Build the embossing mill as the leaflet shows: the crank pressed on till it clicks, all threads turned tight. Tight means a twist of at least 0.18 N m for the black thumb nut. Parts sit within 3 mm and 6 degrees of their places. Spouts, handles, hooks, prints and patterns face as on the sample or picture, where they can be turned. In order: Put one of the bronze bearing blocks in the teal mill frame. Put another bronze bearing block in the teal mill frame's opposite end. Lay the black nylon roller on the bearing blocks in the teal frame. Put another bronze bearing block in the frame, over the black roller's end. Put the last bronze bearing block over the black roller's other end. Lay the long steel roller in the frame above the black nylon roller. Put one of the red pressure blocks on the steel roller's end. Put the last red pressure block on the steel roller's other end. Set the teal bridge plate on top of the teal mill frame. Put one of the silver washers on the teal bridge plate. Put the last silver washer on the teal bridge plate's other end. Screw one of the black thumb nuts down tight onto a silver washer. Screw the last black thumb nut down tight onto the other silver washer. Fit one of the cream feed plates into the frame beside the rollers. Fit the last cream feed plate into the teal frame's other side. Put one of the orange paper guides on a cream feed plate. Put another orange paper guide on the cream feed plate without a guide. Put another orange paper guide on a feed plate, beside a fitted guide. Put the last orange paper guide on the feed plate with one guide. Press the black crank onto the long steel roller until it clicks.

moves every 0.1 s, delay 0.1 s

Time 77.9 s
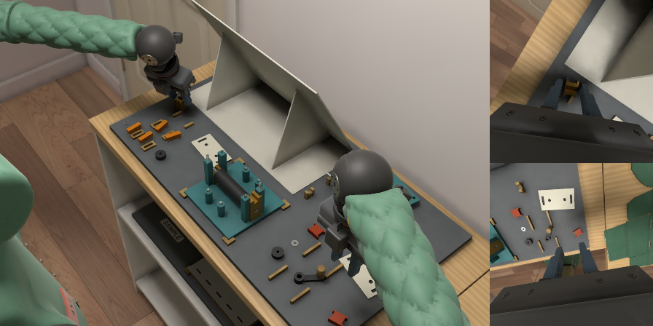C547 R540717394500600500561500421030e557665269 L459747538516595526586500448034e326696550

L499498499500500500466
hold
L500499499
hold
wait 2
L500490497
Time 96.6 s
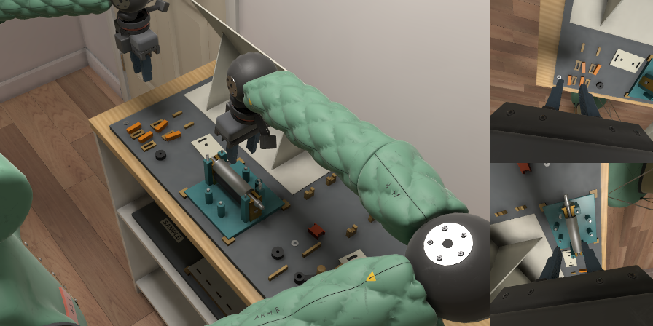C547 R498715458490599513421500439038e556638338 L440717525500600500561500421030e320691548

R540531477496499497495
R539531477496499497500e509518485
R538530478496500497500e508516486
R539530478496500496500e508516487
R537528479497500497500e507516488
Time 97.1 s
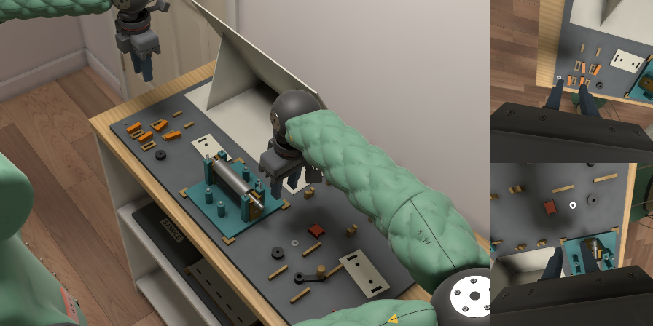C547 R519731447495600506422499438033e561647326 L440717525500600500561500421030e320691548

R532527481497499497500e507517490
R524524485497499498500e506515496
R515520491498500498500
R507513496
R502507497
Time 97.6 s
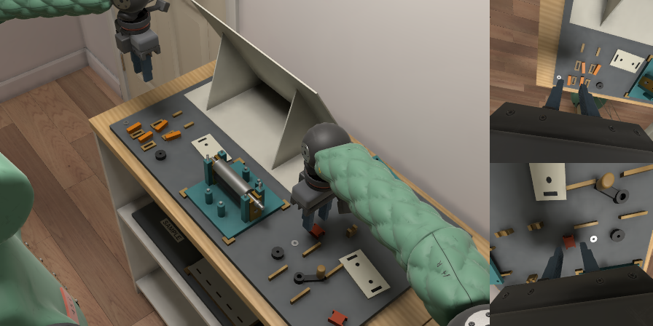C547 R534745439499600500422499437033e564654321 L440717525500600500561500421030e320691548

hold
hold
hold
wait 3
R500503499500499500500
R500506500
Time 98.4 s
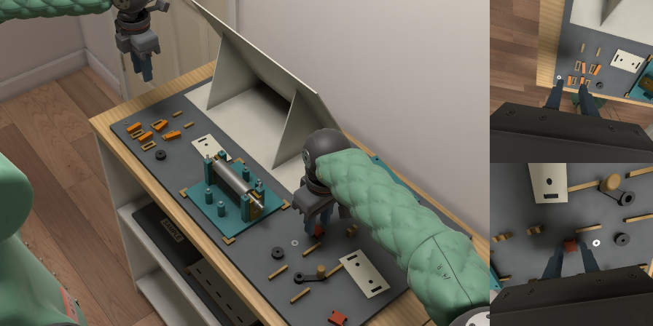C547 R535747438499600500422500438033e565655320 L440717525500600500561500421030e320691548

R500507500
R500506499
hold
R499501499
hold
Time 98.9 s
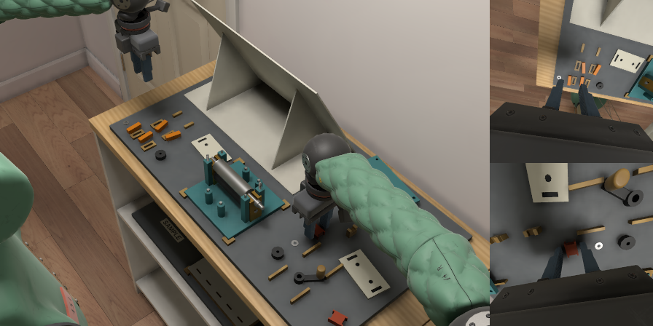C547 R535751438499600500422500437033e565657321 L440717525500600500561500421030e320691548

hold
R500499499500500500467
hold
hold
hold
hold
